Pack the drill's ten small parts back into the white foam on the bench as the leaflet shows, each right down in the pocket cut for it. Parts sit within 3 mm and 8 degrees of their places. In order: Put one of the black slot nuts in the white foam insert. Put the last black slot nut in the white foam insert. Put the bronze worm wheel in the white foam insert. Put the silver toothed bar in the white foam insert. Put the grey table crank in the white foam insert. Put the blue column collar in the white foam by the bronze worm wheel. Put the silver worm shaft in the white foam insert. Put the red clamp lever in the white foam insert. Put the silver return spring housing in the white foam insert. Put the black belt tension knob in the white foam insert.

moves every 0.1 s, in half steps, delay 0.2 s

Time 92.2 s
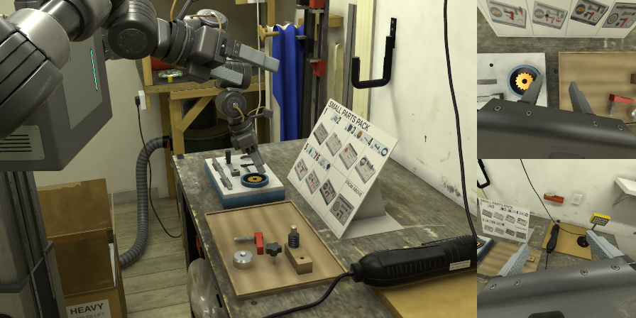C522 R505550461584543533549466420110e435530380 L512651588538593498497499400046e477557644

L524498385496520498500
L525498387496518498500
L525498387496518498500
L524498388498518497500e530502412
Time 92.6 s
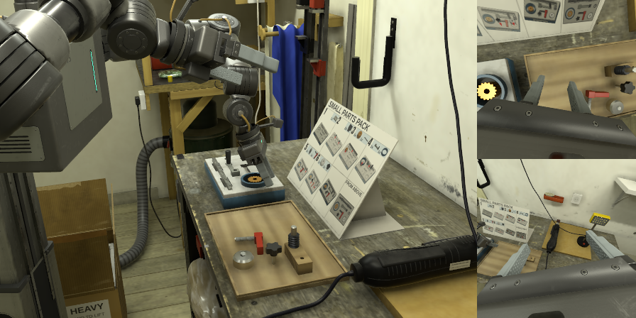C522 R505550461584543533549466420110e435530380 L516651568538592492485498401046e484558631

L525498387498520497500
L525498390501518497500
L524500395501516497500
L521498402501514497500
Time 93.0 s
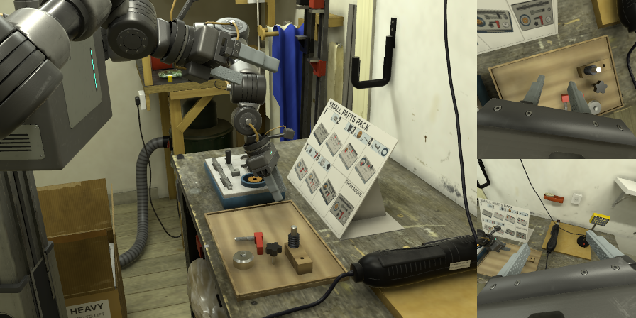C522 R505550461584543533548466420110e435529380 L522651545538591486472497404046e491559613

L518500418502512499500
L514502435502510499500
L509508453502508499500
L506512469
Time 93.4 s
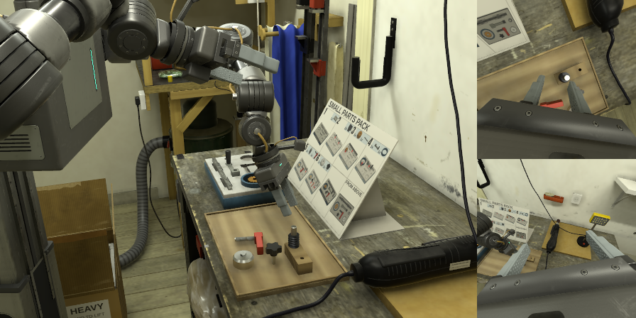C522 R505550460584543533548466420110e435529380 L526651527538591484463498407046e493561595

L503510483
L501504494500500500500
L500502500
hold
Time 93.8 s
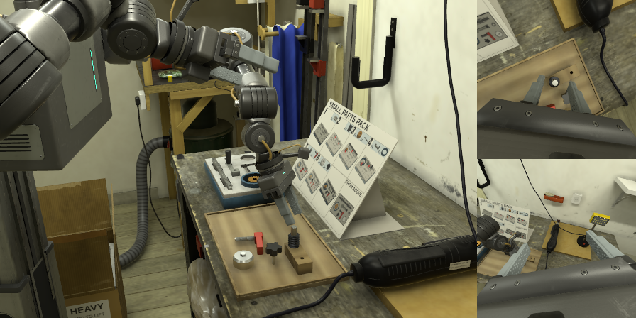C522 R505550461584543533549466420110e435529380 L527653521537591483461499408046e493563588

hold
hold
L501514502
L501532502502502499500
L499550503
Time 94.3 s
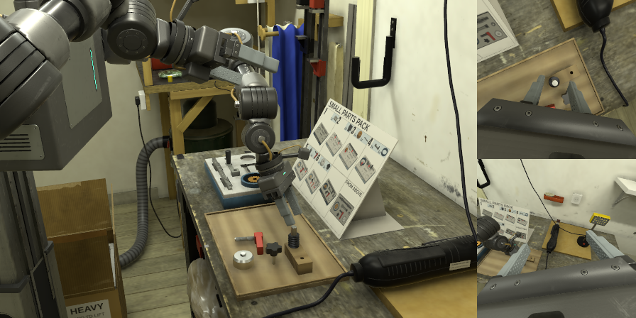C522 R505550461584543533549466420110e435529380 L527653521537591483461499408046e493563587

L500556500
L500552500e495530489
L500544500
L500530500
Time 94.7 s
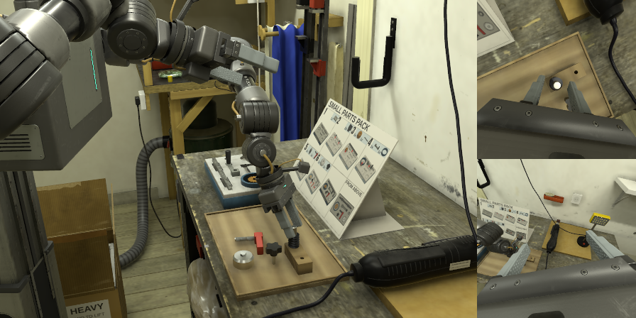C522 R505550461584543533549466420110e435529380 L527663521537591484460500408046e492569586

L498518501
hold
hold
L500500500
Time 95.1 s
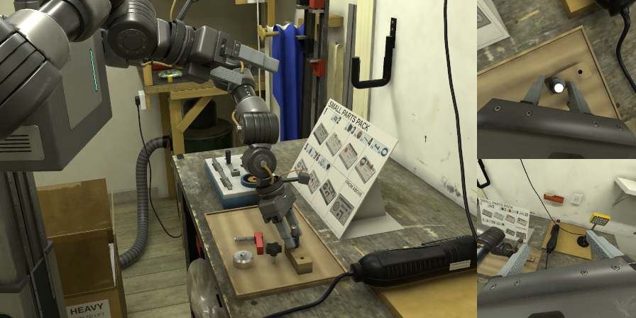C522 R505550461584543533549466420110e435530380 L527668521538591484460500408046e492573585

L500500500500500500460
L500500500500500500460
L500500500500500500460
L500500500500500500468
hold
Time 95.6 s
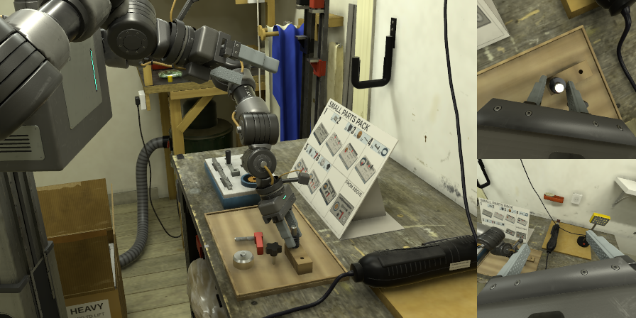C522 R505550461584543533549466420110e435530380 L527669521538591484460500408032e492573585

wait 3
L500482500
L498460501
L499426506500498500500
L496406515500494500500
